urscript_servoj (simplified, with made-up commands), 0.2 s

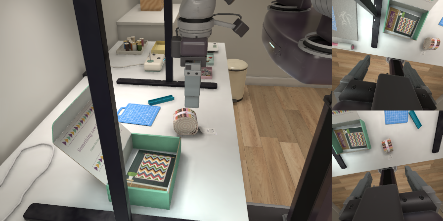R joints -21 4 37 111 0 29 21, 341 -80 1095, 0 0 -100, 0 -100 0, 94. L joints 10 8 27 121 0 23 -10, 338 240 1090, 0 0 -100, 0 -100 0, 94. Torso joints 860. Camera 318 764 1362, 13 -84 -53, -99 -14 -2
right: servoj([-0.3685, 0.0628, 0.6467, 1.9306, -0.0003, 0.5033, 0.3689])
right: rq_move(0)
left: servoj([0.1795, 0.1454, 0.4770, 2.1155, 0.0005, 0.4047, -0.1804])
left: rq_move(0)
set_torso([0.860])

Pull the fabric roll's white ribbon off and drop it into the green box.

right: servoj([-0.3663, 0.0584, 0.6484, 1.9291, -0.0002, 0.5071, 0.3668])
left: servoj([0.1811, 0.1457, 0.4690, 2.1231, 0.0005, 0.4048, -0.1820])
set_torso([0.835])
